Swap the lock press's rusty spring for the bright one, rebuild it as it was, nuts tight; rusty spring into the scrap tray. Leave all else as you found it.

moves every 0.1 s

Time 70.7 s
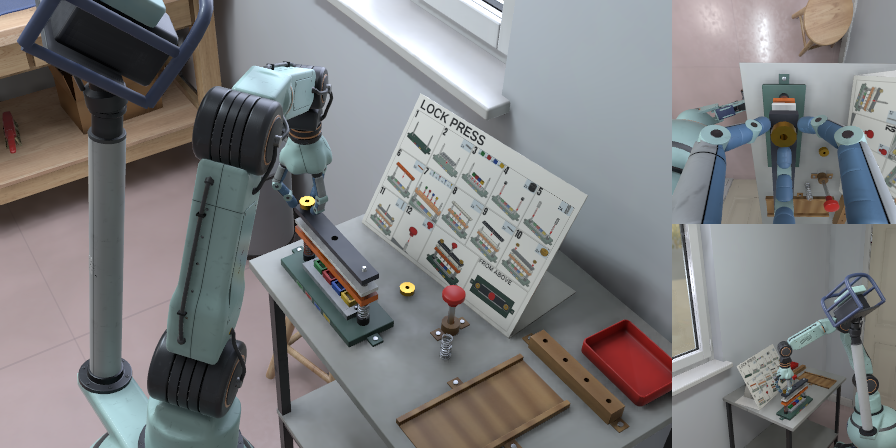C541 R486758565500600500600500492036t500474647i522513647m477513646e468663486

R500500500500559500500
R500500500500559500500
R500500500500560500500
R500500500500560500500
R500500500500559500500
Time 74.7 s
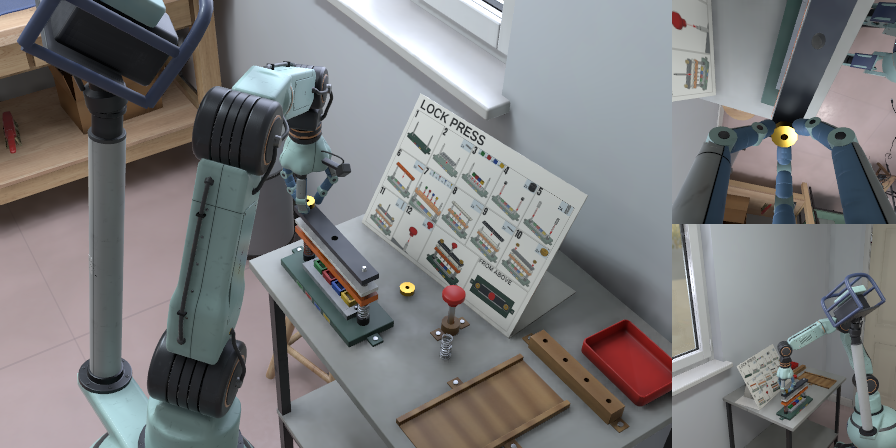C541 R485758565500600500410499455024t500481646i517510647m483510646e468663485

R501500500500441499500
R500499500500445499500
R500500500500466500500
R501500500500487500500
Rt500508497i488491493m511496495
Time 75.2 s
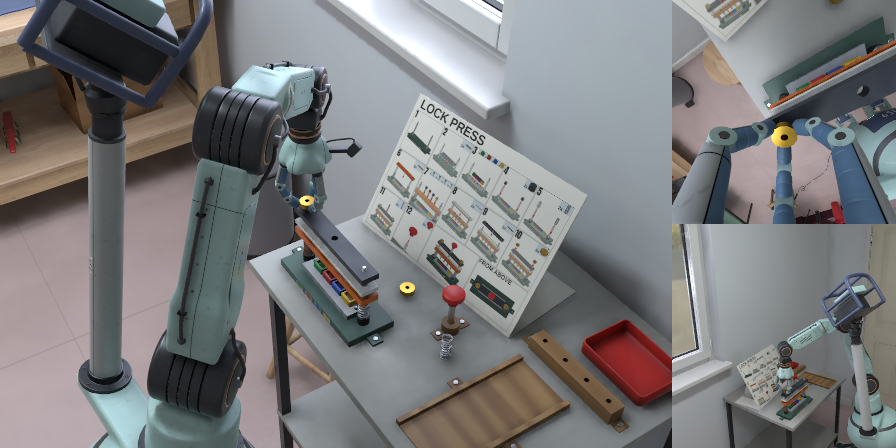C541 R485758565500600500455500411023t500481646i517510647m483510646e468663486

Rt500507497i489492494m510497496
Rt500506498i491493496m508497497
R501500500500502500500t500502499i497498499m503499499
R500500500500507500500t500499500i501500500m499500500
R500500500500526500500t500497500i503501500m498501500
R501500499501546500500t500496500i504502500m497502500
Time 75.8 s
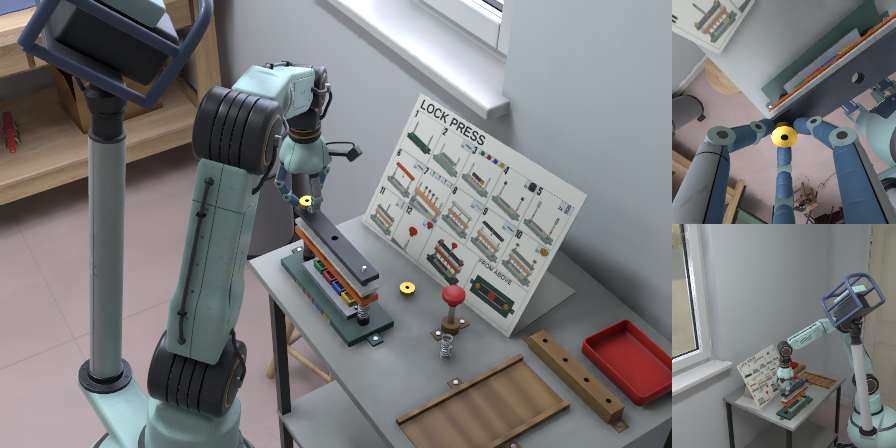C541 R486758565500600500433500426028t500478646i519511647m481512647e468663485

R500500499501556500500
R500500500500557501500i503502500m498501500
R500500501500556501500t500499500
R500500500500557500500t500499500
R500500500500557500500i500500499
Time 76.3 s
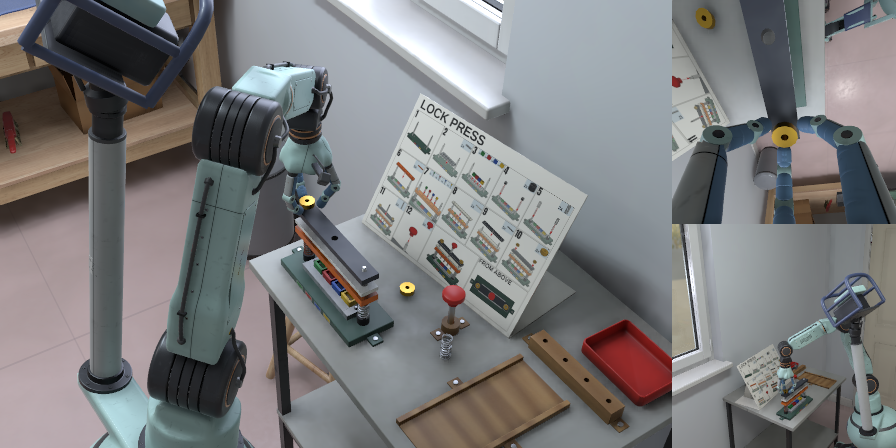C541 R486758565500600500403500524034t500475646i523513647m479513647e468663485

R500500500500557500500t500499500
R500500500500557500500
R500500500500557500500
R500500500500556501500
R500500500500556501500
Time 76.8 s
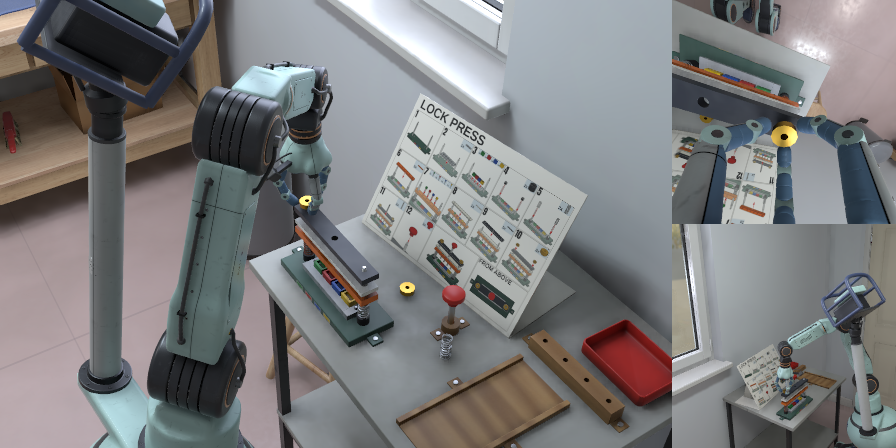C541 R486758565500600500473500596035t500475646i522513646m478513647e468663485

R500500500500558500500
R500500500500558500500
R500500500500558500500
R500500500500557500500
R500500500500556500500
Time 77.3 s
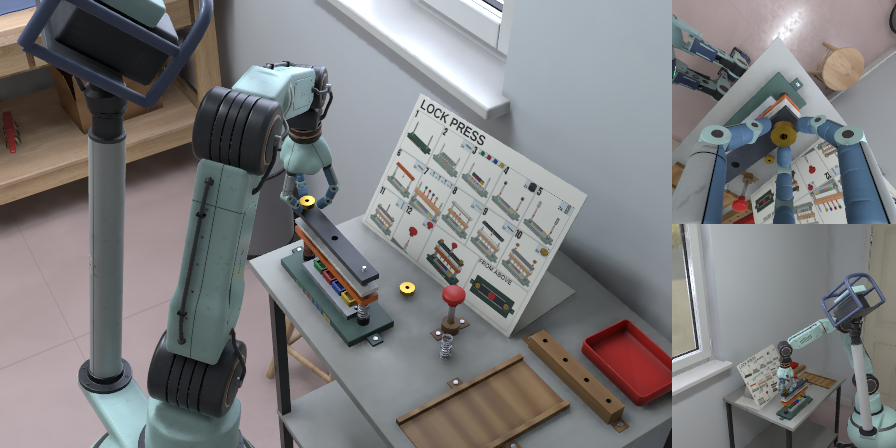C541 R486758565500600500572500569035t500475646i522513646m478513647e468663485

R500500500500556500500
R500500500500558500500
R500500500500553500500
R500500500501533500500
R500500500501512500500
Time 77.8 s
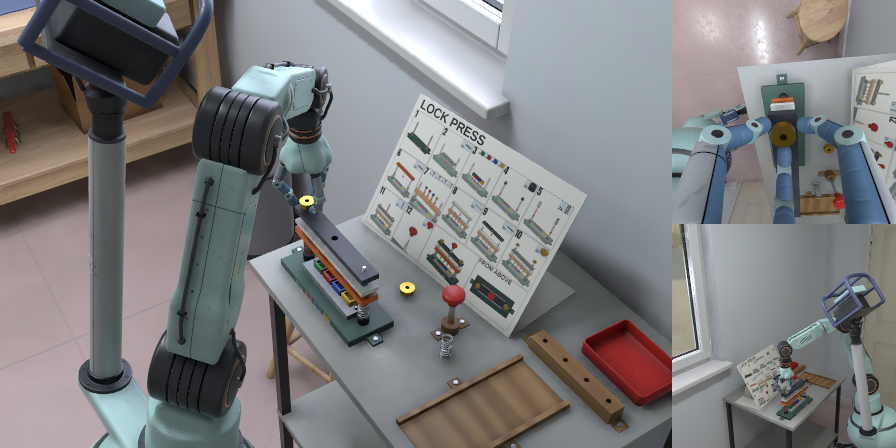C541 R486758565500600500600500493035t500475646i522513646m478513647e468663485

R500500500500502500500
R500500500
hold
Rt500505500i496498500m504497500
R500500500500499500500
R500500500500498500500t500505500m504497500
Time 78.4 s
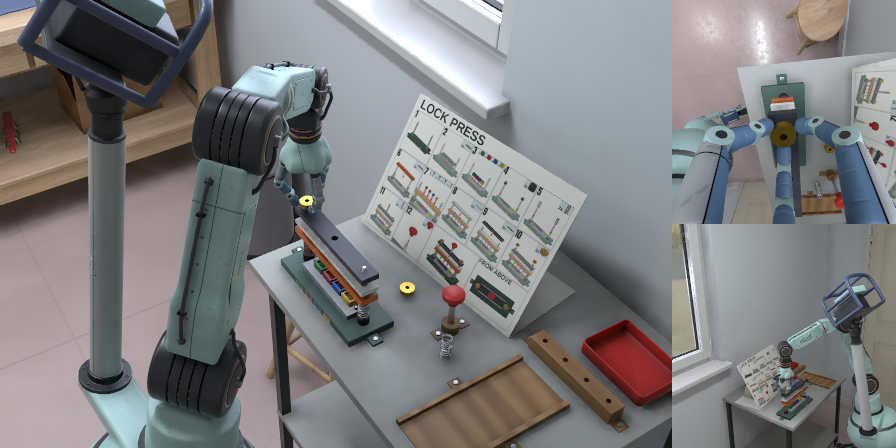C541 R486758565500600500600500493029t500478647i520511646m481511647e468663485

R500500500500497500500t500501500i496498500m505497500
R500500500500495500500t500499500i496498500m501500500
R500500500500493500500t500502500i499499500m502499499
R500500500500488500500t500507497i495497497m507496496
R500500500500471500500t500511496i491494495m512493494
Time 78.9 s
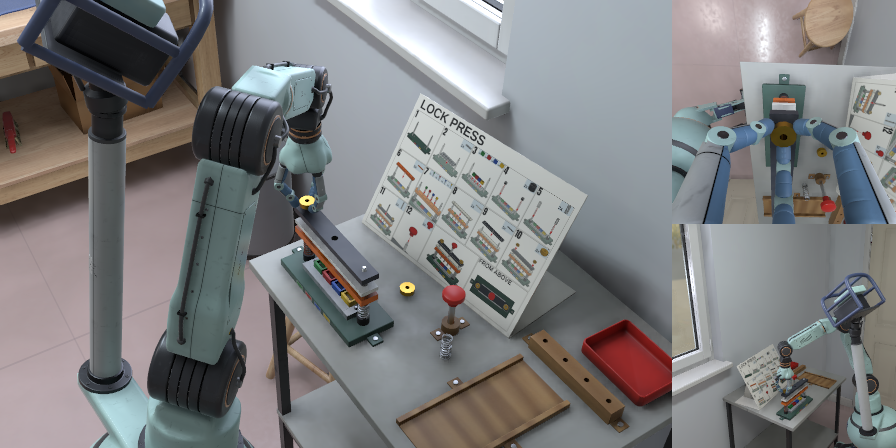C541 R485758565500600500599500512025t500479647i517510646m482510647e468663485

R500500500500454500500t500509496m511494495
R500500500500446500500m511494495
R501500500500445500500t500510496i490494495m513493494
R501500500500444500500t500511495i489493494m514493493
R500500500500443500500i488493494m514492493
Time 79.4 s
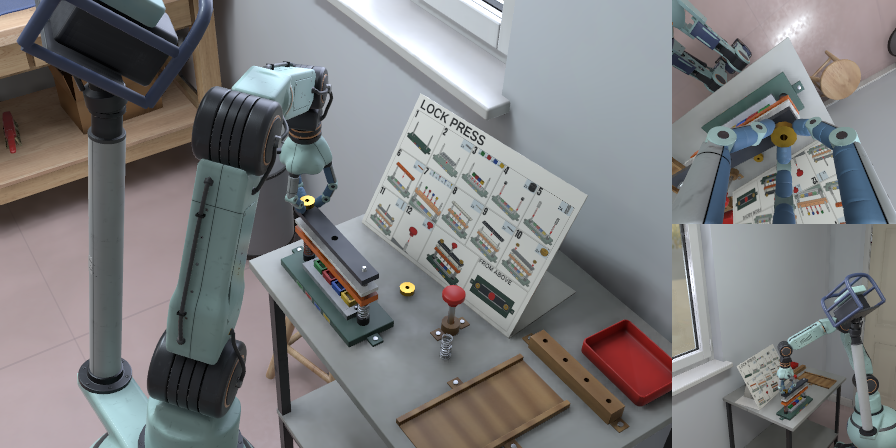C541 R485758565500600500543500590024t500480646i517510646m483510646e468663485

R500499500500445499500
R501499500500444499500
R501500500500445500500
R501500500500444500500
R500499500500444500500
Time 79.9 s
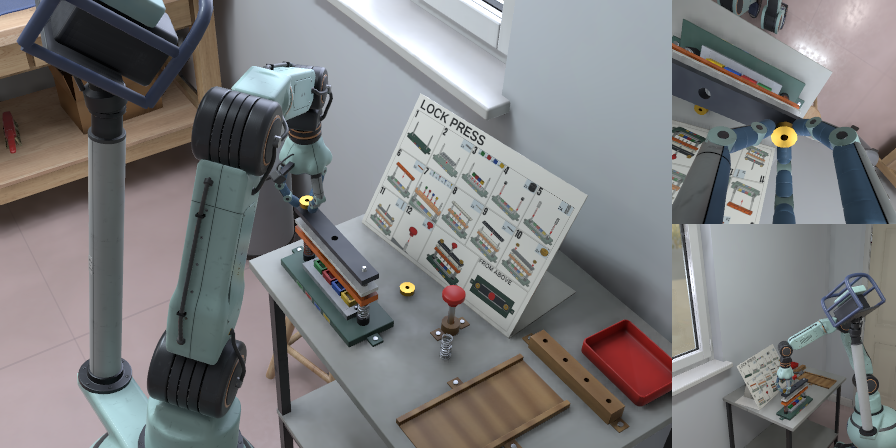C541 R485758565500600500444500583023t500480646i517510646m483510646e468663485

R500499500500444500500
R501500500500444500500
R500500500500445499500
R500499500500444499500
R500499500500444500500
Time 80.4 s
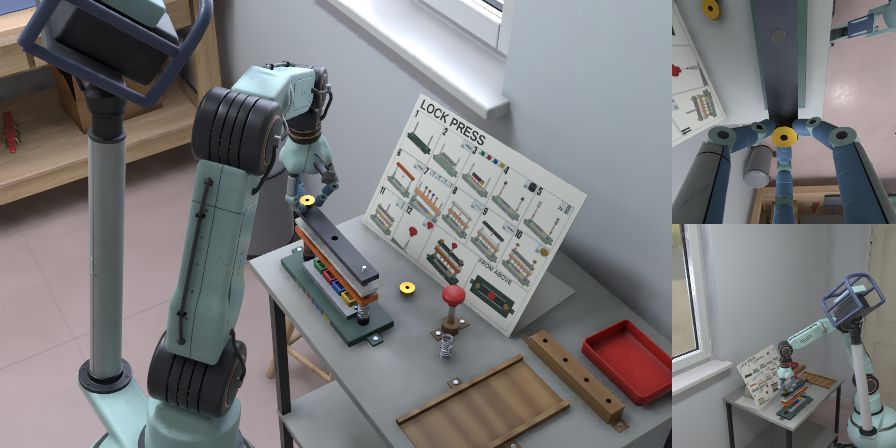C541 R486758565500600500400500493023t500480646i517509646m483510646e468663485

R500500500500444500500
R500500500500444500500
R500499500500444499500
R500499500500449499500
R500498500500467500500t500510496i487494494m513490493
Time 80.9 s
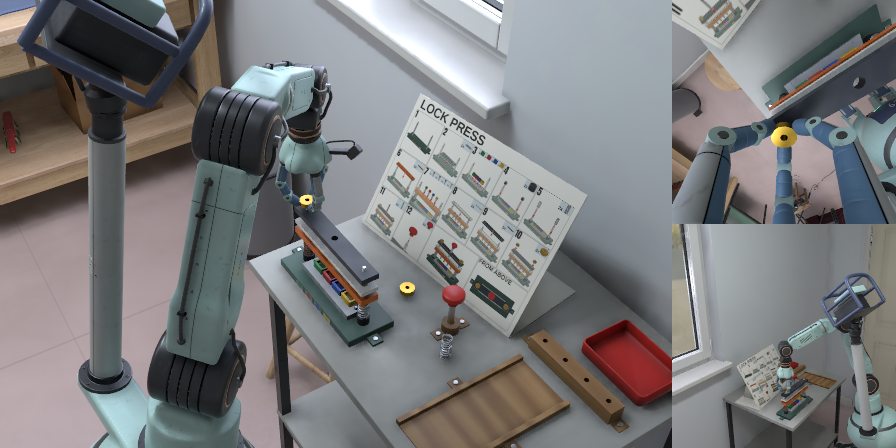C541 R485757565500600500451500413023t500480646i517509646m483510646e468663485

R500498500500488500500
R500498500
R500499500
hold
hold
R500496500
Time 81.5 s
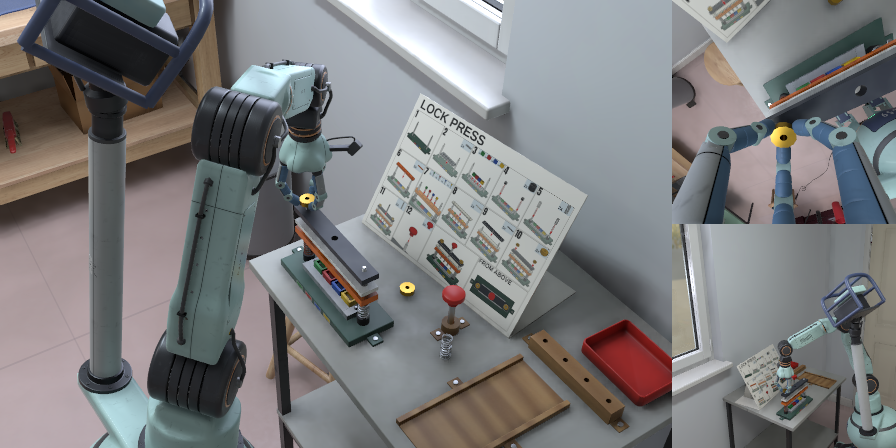C541 R486757565500600500455500411023t500480646i517510646m483509647e468663485

R500491500500501500500
R503483500500507500500
R507478500500514500500
R515489499500517500500
R523505500500518500500
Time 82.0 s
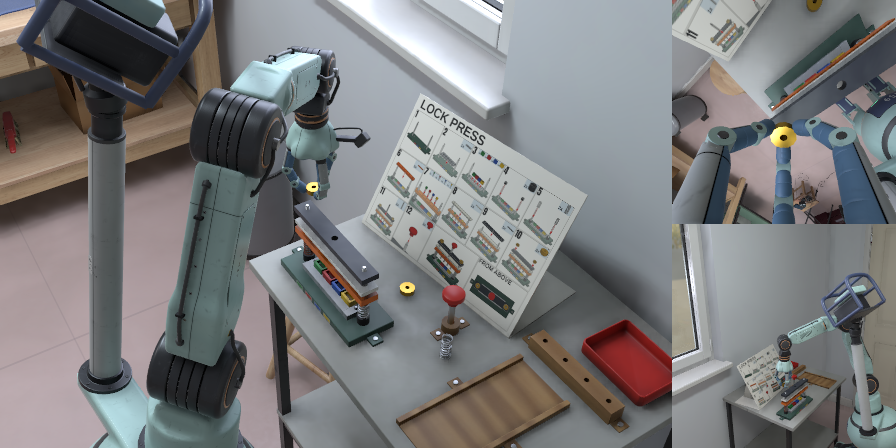C541 R489750565500600500440500420023t500480646i517510646m483509647e468662483

R529521501500522500500
R531532500500527500500
R530538499500528500500
R529539500500529500500
R528539500500528500500
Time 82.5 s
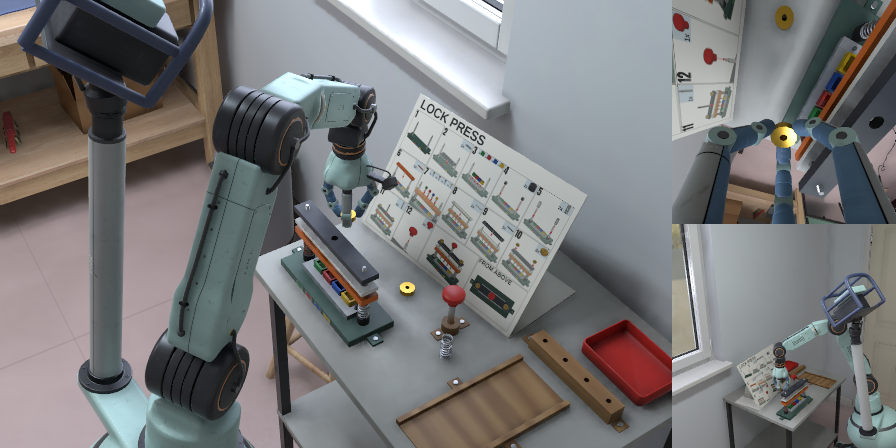C541 R506769565499600500407499462023t500480646i517510646m483509647e474667492

R529539500500528499500
R529539499500528499500
R527539500500528499500
R521537500500525500500
R514532500501520500500
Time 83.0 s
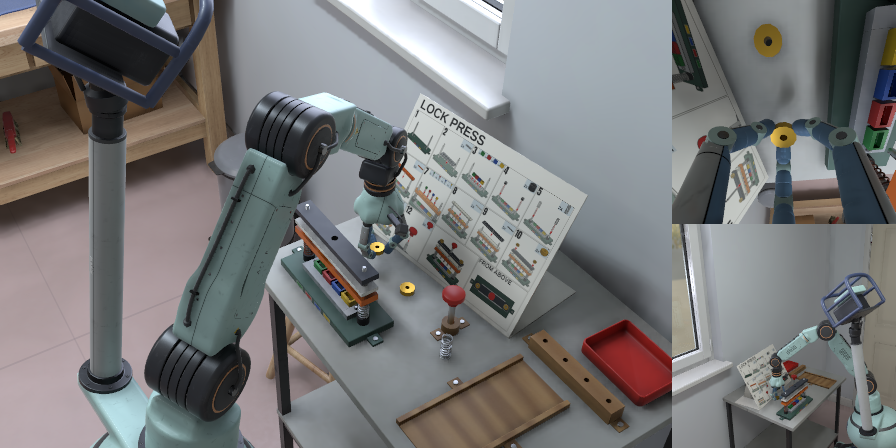C541 R520790564499600500401499511023t500480646i517510646m483509647e484676502

R508525500501512499500
R503517499
R500509500
R499503500500500500500
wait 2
R500500500t500508497i491495496m510493495
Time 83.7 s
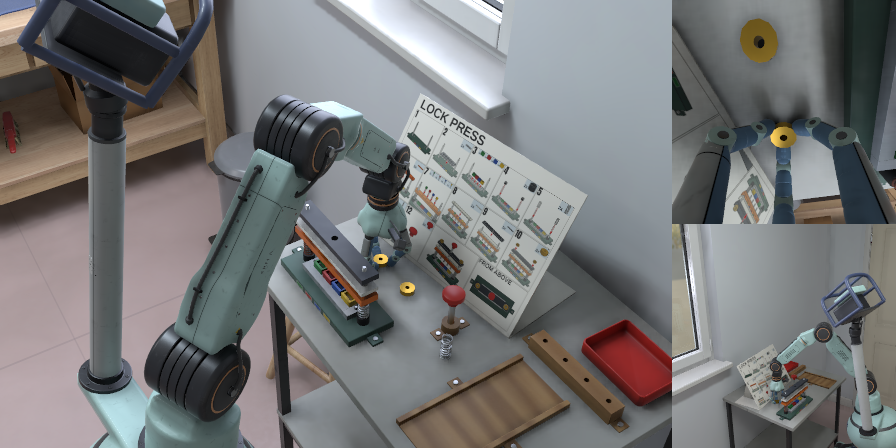C541 R521796564500600500402500519023t500480646i517510646m483509647e487679505

R500499500t500503499i497498499m504498499
Rt500499500i501501500m499501500
R500498500t500497500i503502500m497502500
R500491500t500495500i504503500m496502500
R500481500500504500500t500483500i515509500m484509499
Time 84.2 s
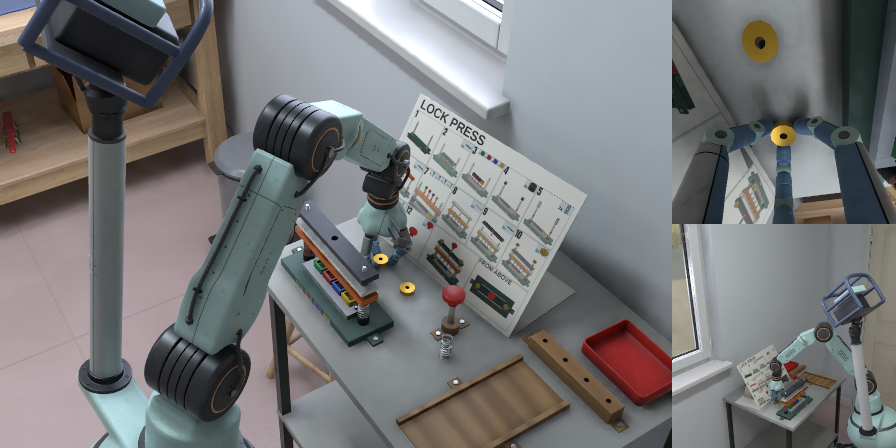C541 R521794564500600500402500518030t500477647i519511646m480511647e486679504

R498470498500521500500t500477500i520512500m479512499
R496462496500539500500m483510499
R493460493500547500500i510506500m490506500
R490461491500549500500t500497500
R487462488500550501500
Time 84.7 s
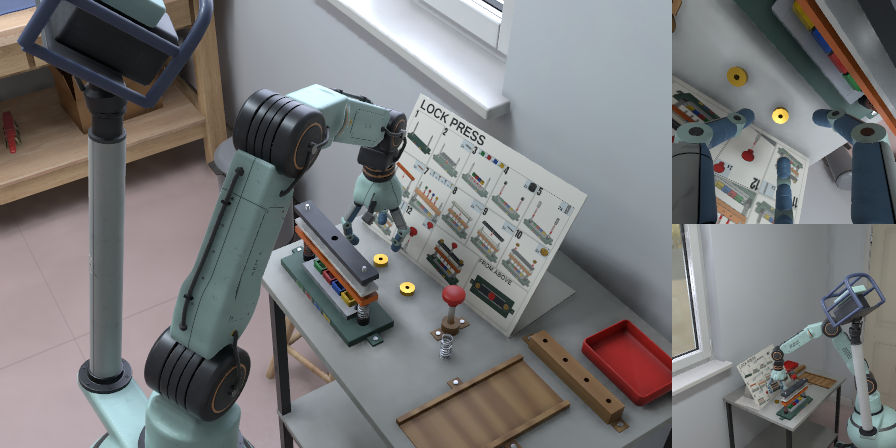C541 R518775562501600500434500576075t500454647i539523646m460523647e480670495

R484463486500550501500
R482465484500550501500
R482467482500550500500
R480469480499551501500
R479472480500549501500
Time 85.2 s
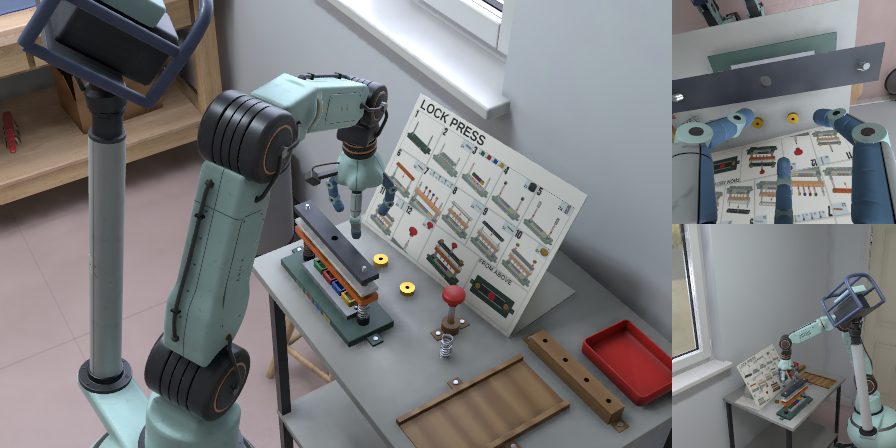C541 R509756552500600500523500597076t500454647i539523647m460523647e470662480

R479481481500544501500
R481493482500539501500
R487510488499535501500
R494521494499532500500
R497524498500520500500
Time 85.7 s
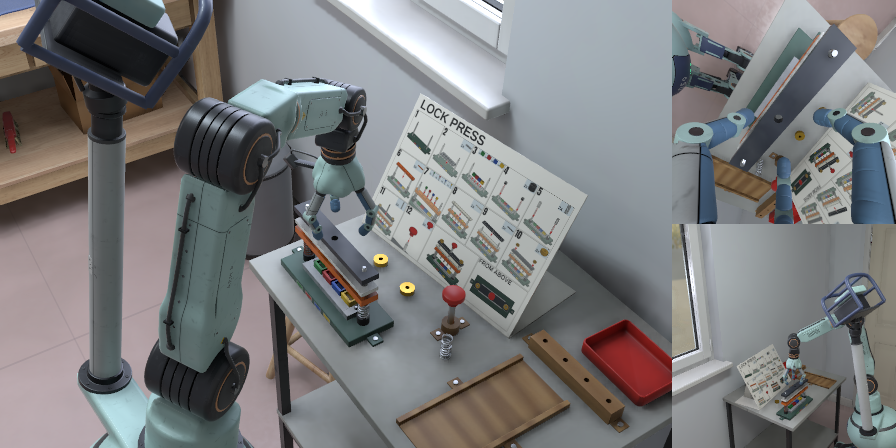C541 R501756545500600500582500557076t500454647i539523647m460523647e466659472

R497520498
R497515497
R497510498
R498505499
hold
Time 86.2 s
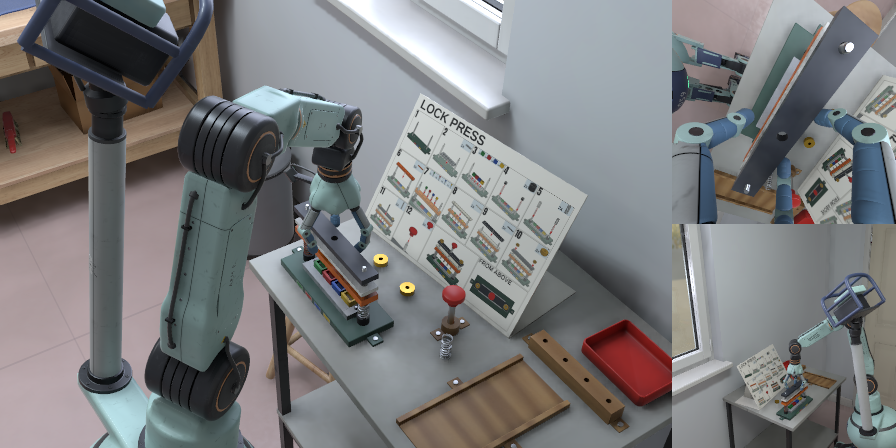C541 R499763544500600500585500552076t500454647i539523647m460523647e466660473

hold
hold
Rt500515501i498498500m503498500
Rt500509503
Rt500512502
Rt500514500i497497500m504498500
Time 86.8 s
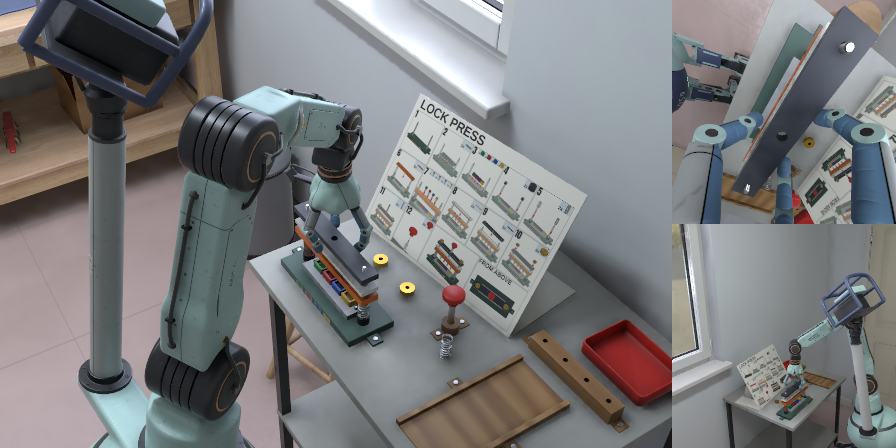C541 R499763544500600500585500553066t500466649i538523647m462522647e466660473

Rt500517498i496496500m505497499
Rt500517497i496495500m505496499
Rt500517496i496495500
Rt500517495i496494499m502495499
R500500500t500518494i496492499m501493499
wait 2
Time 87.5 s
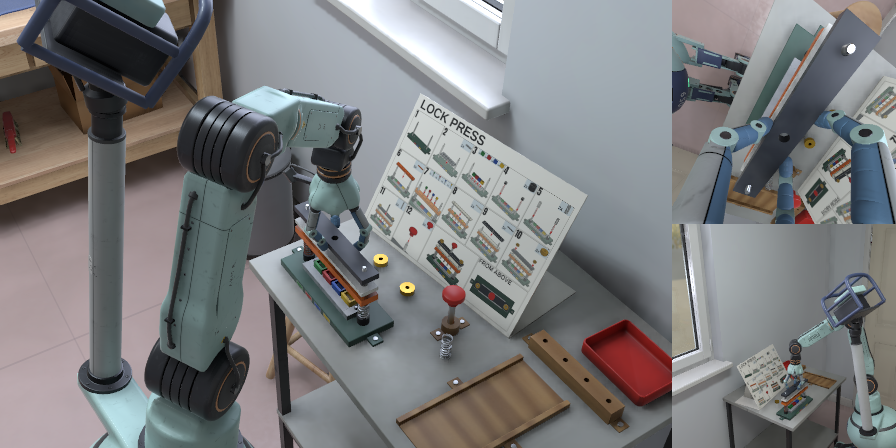C541 R499763544500600500585500553058t500477649i537524647m463524646e466660473

R501495500498500503500
R501488500497500505500
R500480500
R501475499499500501500
R508478494
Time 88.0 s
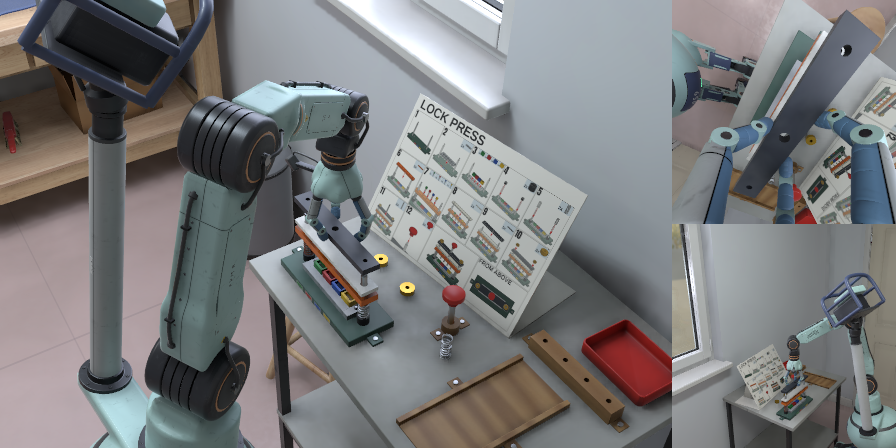C541 R499755543495600497585505553058t500478649i537525647m463524646e466659472

R519485487
R530494479
R538501473
R542505470
R543507470
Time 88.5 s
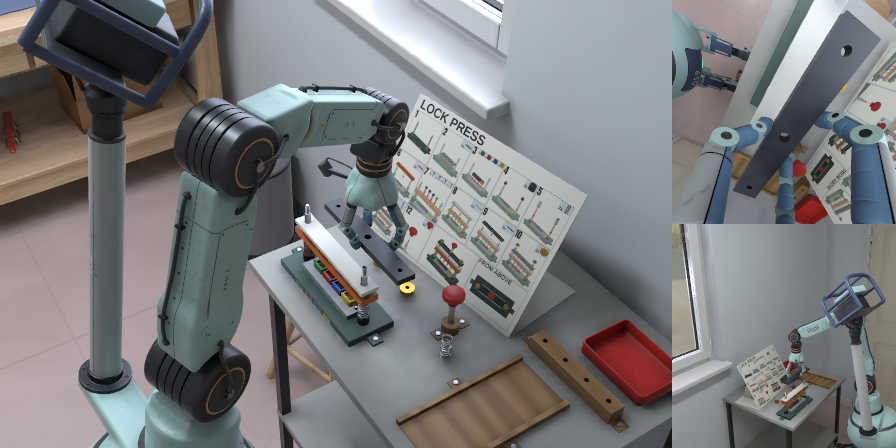C541 R516753531495600497585506552058t500478649i537525647m463524646e466659471

R543507470
R543507469
R543507469
R543507470
R543507470
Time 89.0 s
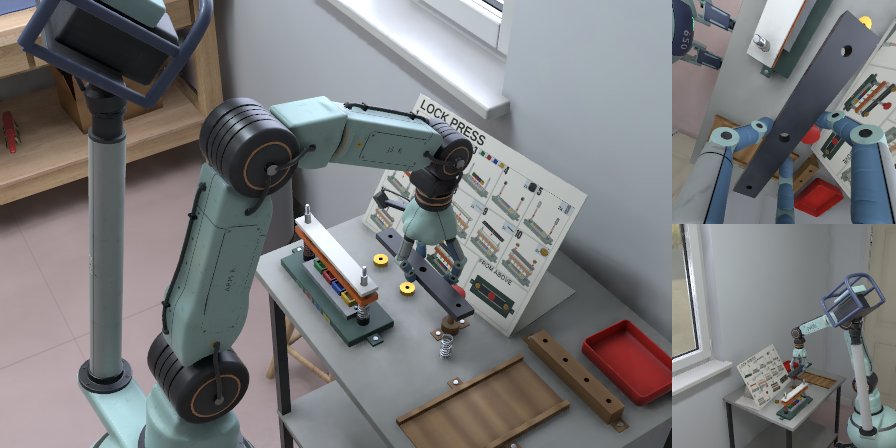C541 R539757515494600498585506552058t500478649i537525647m463524646e474661474

R543507470
R543508470
R543510470
R543513471
R542517471
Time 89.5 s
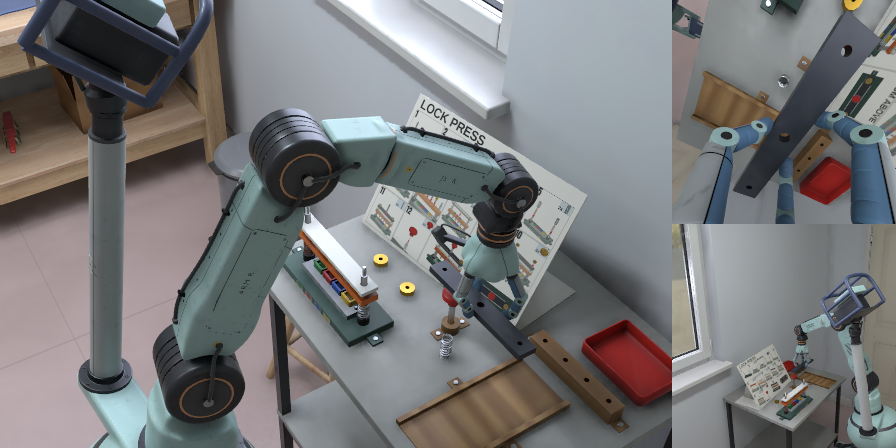C541 R562763498494600497585506552058t500478649i537525647m463524646e488667475

R539522473
R536528475
R530536480
R523541484
R514541490
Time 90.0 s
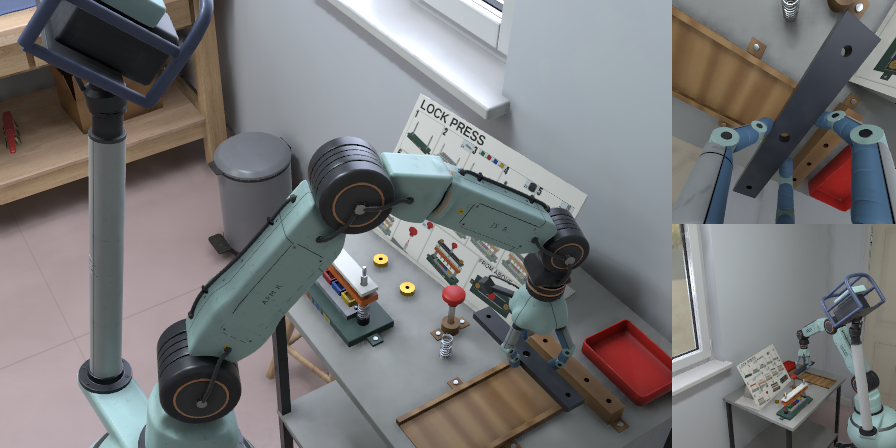C541 R580780486494600497585506552058t500478649i537525647m463524646e506679474

R507536495
R502526499
R500515500
R500509500
R500506500
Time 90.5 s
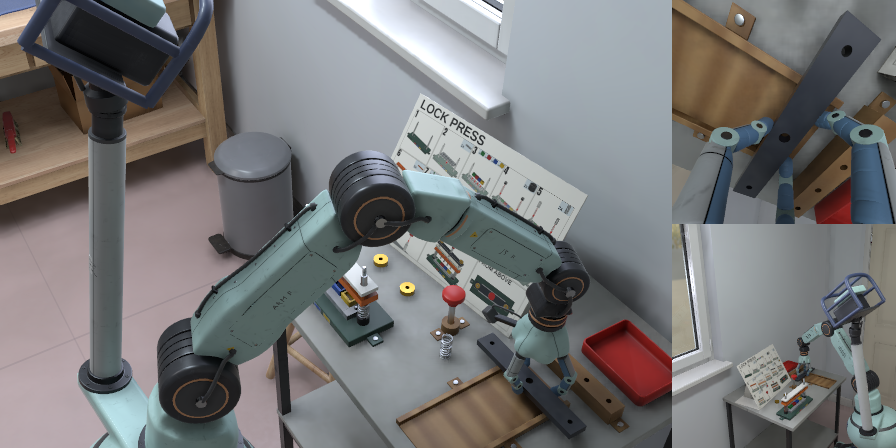C541 R582793484495600497585506552058t500478649i537525647m463524646e512684475

hold
hold
hold
R500500501
R500501500
R500501500
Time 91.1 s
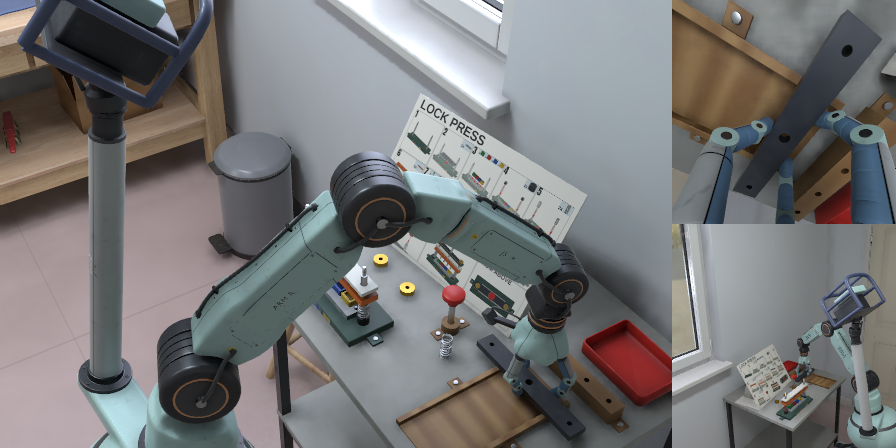C541 R582794485495600497585506552058t500478649i537525647m463524646e512684475

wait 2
Rt500508497i500498500m500499500
Rt500501500i500500501m500500501
Rt500498500i502501500m498501500
R501500501t500495500i504501500m496501500
R502499502t500485498i510503500m490504500
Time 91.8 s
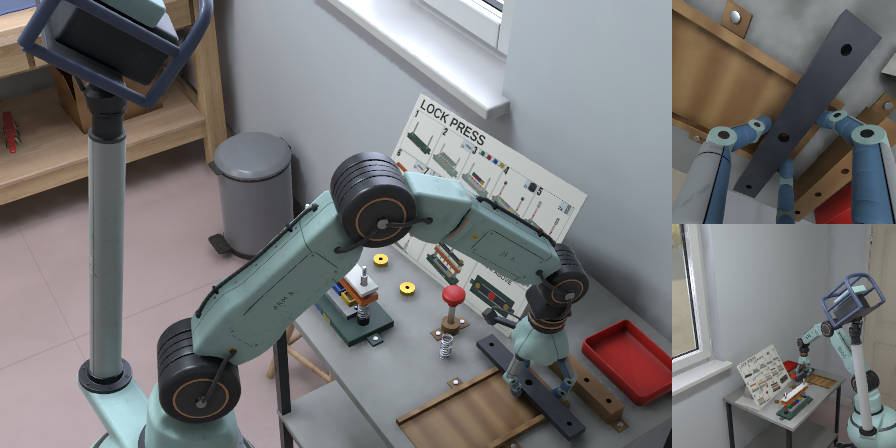C541 R582794485495600497585506552064t500474649i539526647m461526647e512684475

R502497502500500499500t500471496i514505500m486505500
R502491501501500497500t500479497i508502499m491502500
R499483500503500496500t500491498i501499499m498499499
R489479501502500497500t500501500i495496499m505496500
R477479503t500503500i493495500m507495500
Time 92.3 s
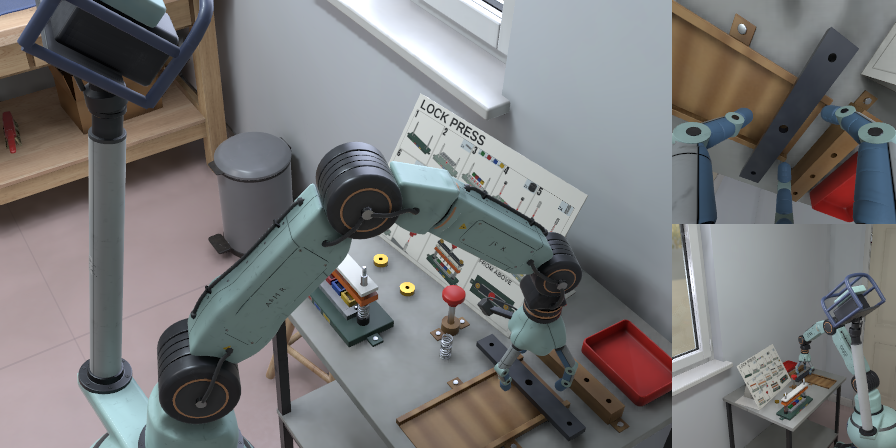C541 R581788485500600500585500553089t500452646i547528647m453528646e507679474

R464482506i493495500m508495500
R455485508t500501500
R452486510m503498500
R452487513
R453487515
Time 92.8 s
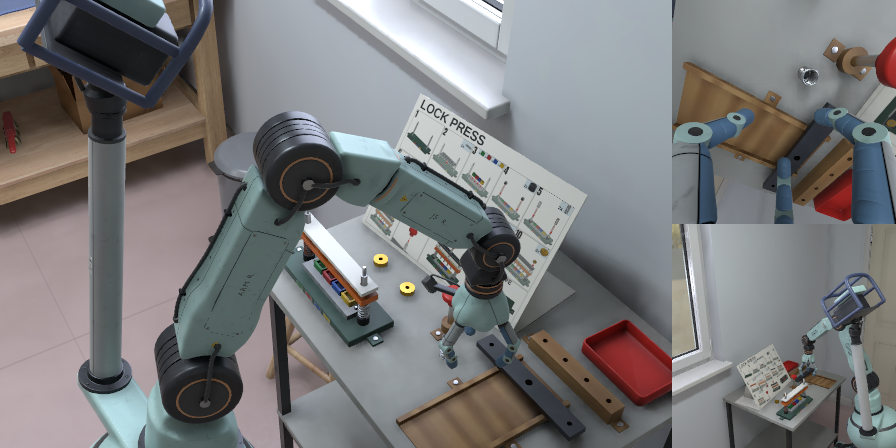C541 R558779490501600500585500553077t500454646i540523647m460523646e488667474

R454487518
R455487521
R456487524
R458486526
R460486529501500501500
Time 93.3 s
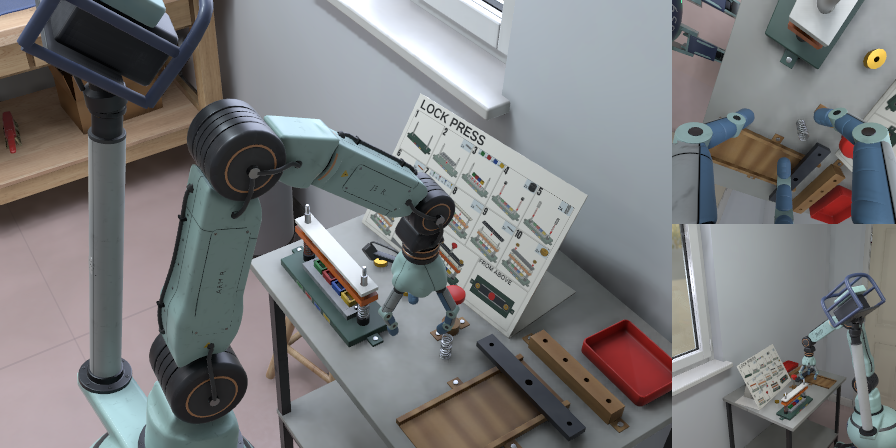C541 R532771504501600499585500553076t500454646i540523647m460523647e469660470

R462487531
R464487533
R466487537
R468487539
R470487540
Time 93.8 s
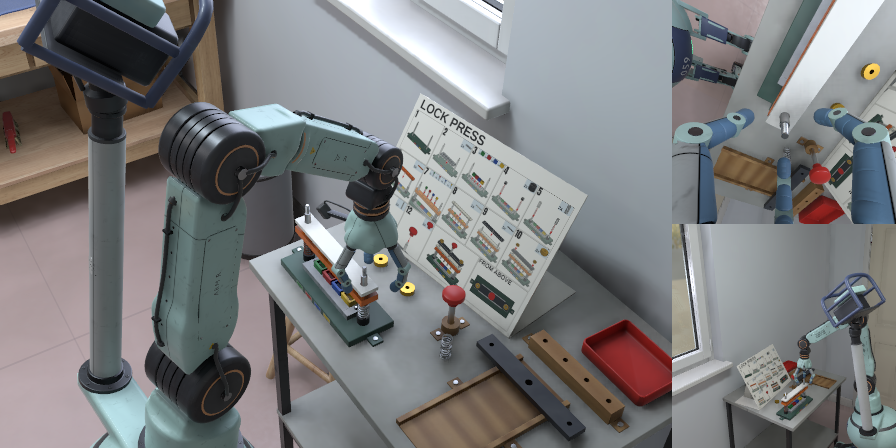C541 R513764523501600499585500553076t500454646i540523647m460523647e462658466

R472487542
R475491544
R477497543
R483507535
R490515523
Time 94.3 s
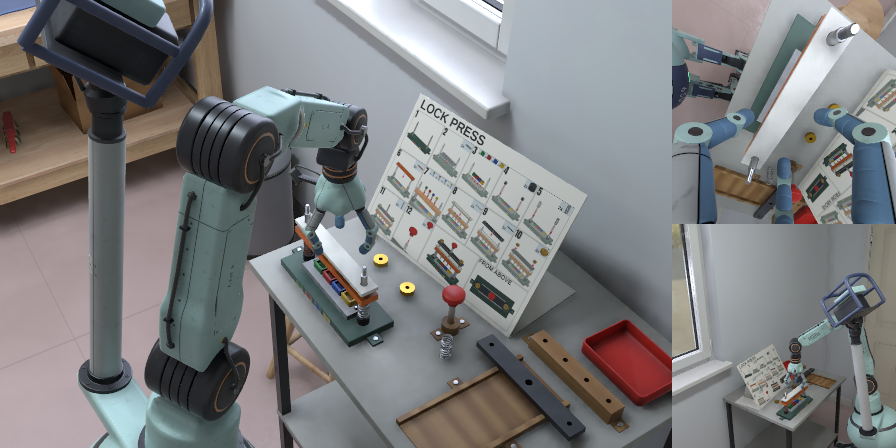C541 R501762542501600499585500553076t500454646i540523647m460523647e466659472

R495519510
R497518502
R497515498
R497511498
R498505499
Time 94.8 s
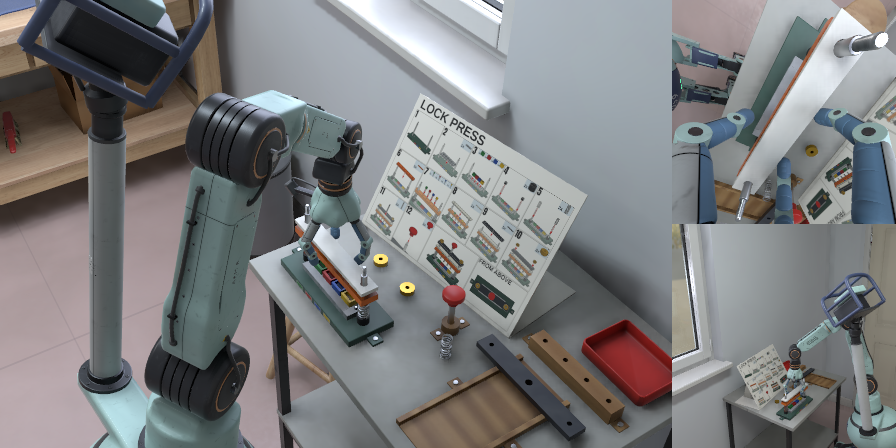C541 R499771544500600500585500553077t500454646i540523647m460523647e468661477

hold
hold
Rt500514501i495497500m503498500
Rt500508504i493496500m504497500
Rt500511502i491494500
Rt500514500i492494500m505497500
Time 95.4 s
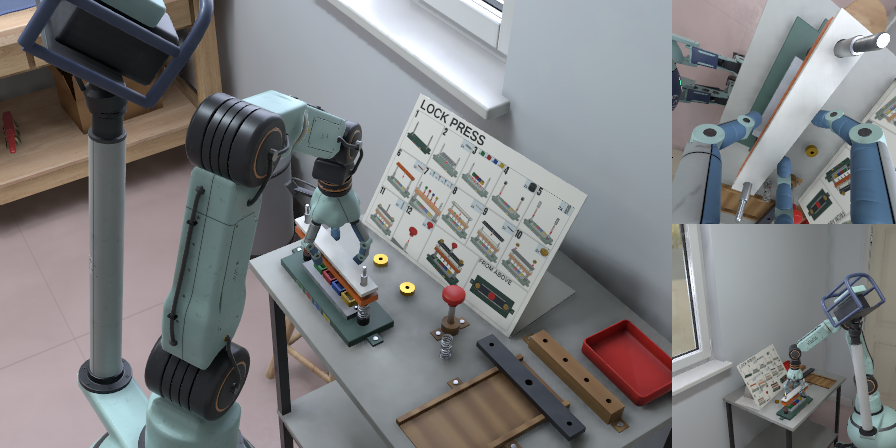C541 R499771544500600500585500553067t500463649i537522647m462522647e468661477

Rt500517498m505497500
Rt500517497i499495499
Rt500517496i503496498
Rt500517496i506496498m500497499
Rt500517495i508495497m498495498
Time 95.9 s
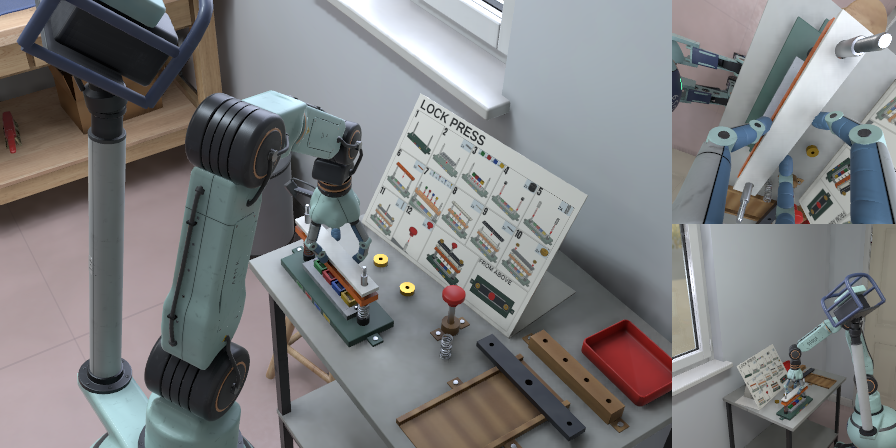C541 R499771544500600500585500552056t500476649i535523646m465524647e468661477

hold
hold
hold
R501494500499500503500
R501487500497500505500
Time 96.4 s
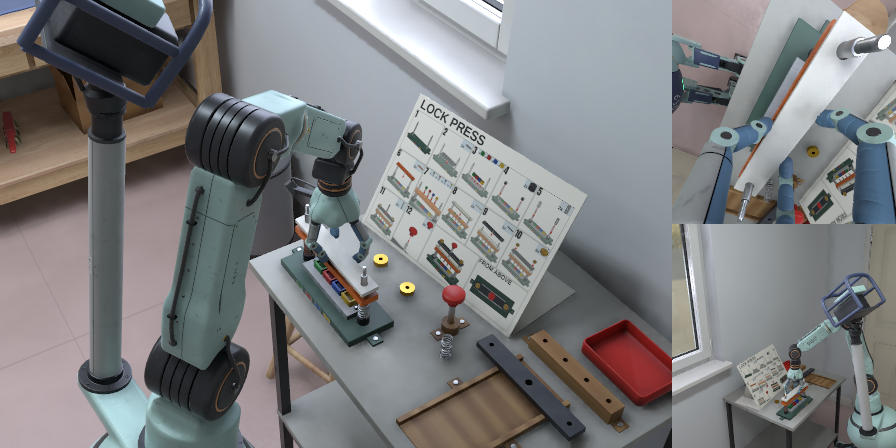C541 R499770543499600500585501552059t500477649i540524644m464524645e468661477

R500479500
R500472500
R500469500
R501470499
R507469495i495495503m498494502
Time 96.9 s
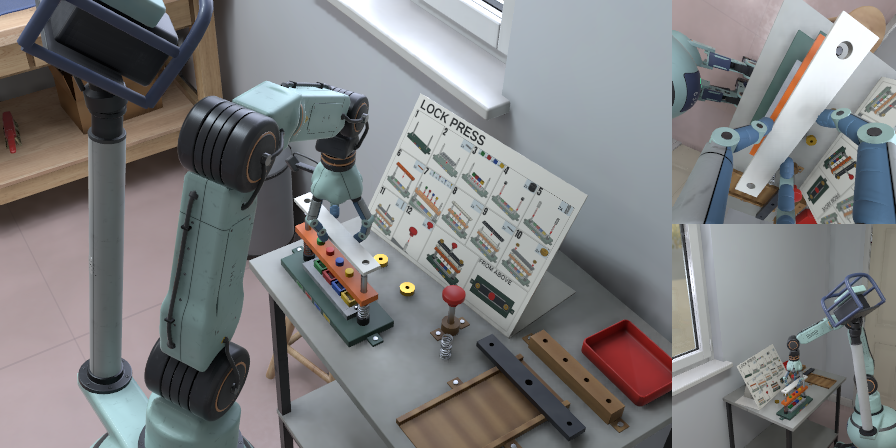C541 R499756543496600497585505552059t500478649i540524644m464525645e466659472

R516472489m497490503
R528485480i496493503m499487503
R537500472i497489502
R541510467i497484501m501486499
R540516466i495483498m500487497
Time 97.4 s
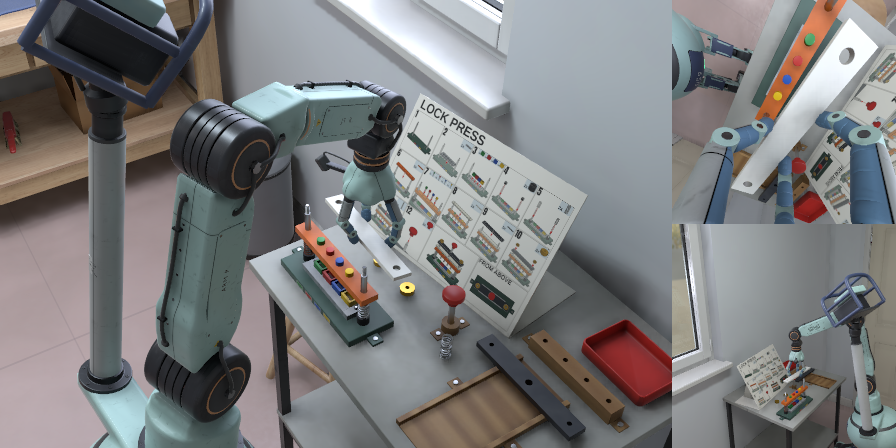C541 R515751531495600498585506552059t500478649i537526649m462523649e465659469

R538519465
R537520464
R535520462
R533520461
R532519460
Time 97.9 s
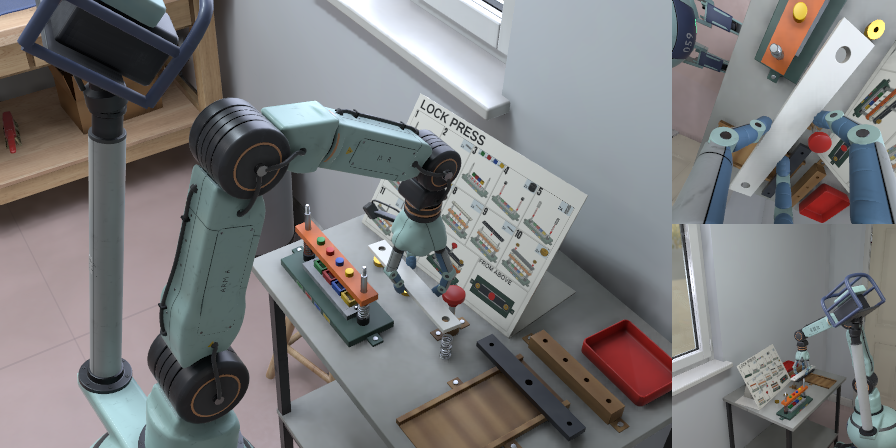C541 R534761511495600498585506552058t500476650i536524648m462521647e470660472

R531519459
R530520458
R528520457
R526520456
R524522455
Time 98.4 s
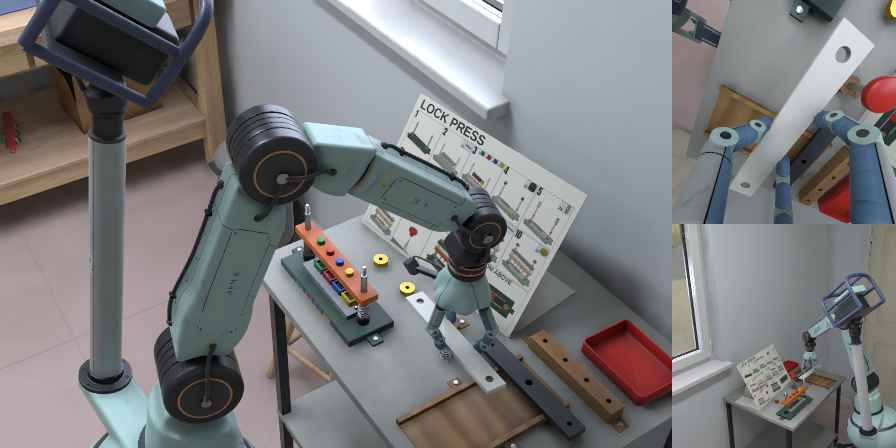C541 R550772489495600498585505552058t500476650i536524648m462521647e481663472

R522527456
R518531461
R513535472
R508535483
R503526492
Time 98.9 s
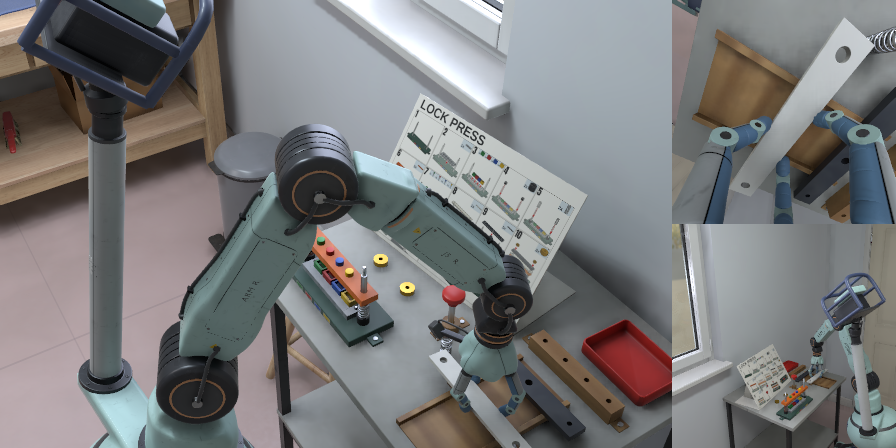C541 R558789471495600498585506552058t500476650i536524648m462521647e495670470

R500516498
R499509500
R500506501
hold
R500501500499500500500
